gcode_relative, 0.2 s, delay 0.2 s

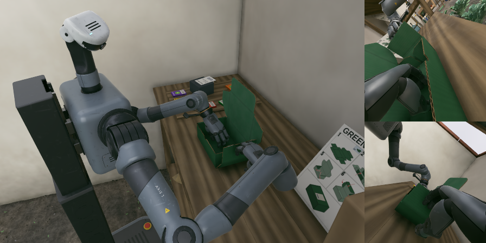R 463 -290 930, 15 52 -84, 21 82 54, 52, tips 16 13 124, 27 81 125, 6 81 124, -16 81 121. L 523 -54 841, 20 -5 -98, 2 100 -5, 39, tips 17 -19 124, 26 -75 125, 6 -74 124, -15 -75 121. Base. Camera -70 -776 1613, 41 71 -57, 84 -53 -6

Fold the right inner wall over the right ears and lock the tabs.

T1 G91 G1 X8.5 Y31.1 Z-8.7 A6.2 B-1.5 C0.0 S52.0
T1 M100 (middle) 0.0 0.2 0.9
T2 G91 G1 X0.0 Y0.0 Z0.0 A0.0 B0.0 C0.0 S23.8
T2 M100 (thumb) 0.3 0.1 -1.1
